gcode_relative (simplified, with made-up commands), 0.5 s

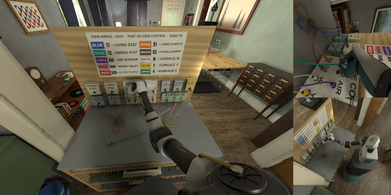R 697 -212 1074, 64 -26 -73, 38 93 0, 0, tips 5 36 123, 16 55 126, 7 45 63, -10 43 56, -22 42 51. Base. Head -25 39. Camera 71 -39 1557, 70 -32 -63, -42 -91 0

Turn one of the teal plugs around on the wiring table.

G91 G1 X23.2 Y-9.0 Z-25.9
M100 (thumb) -4.3 -2.6 1.5
M100 (index) -0.8 3.8 1.5
